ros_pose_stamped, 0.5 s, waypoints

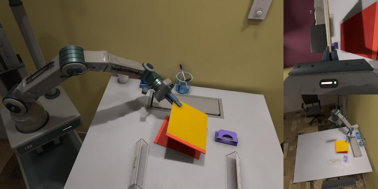R 511 578 139, 93 16 -34, -29 -25 -92, 5. Camera 959 55 861, -58 41 -70, 58 82 0
pose: {position: {x: 0.5112, y: 0.5778, z: 0.1385}, orientation: {x: -0.674, y: 0.464, z: -0.413, w: 0.400}}
gripper: {position: 0.0051}

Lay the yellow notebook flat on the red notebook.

pose: {position: {x: 0.5037, y: 0.5860, z: 0.1143}, orientation: {x: -0.645, y: 0.492, z: -0.436, w: 0.390}}
gripper: {position: 0.0005}
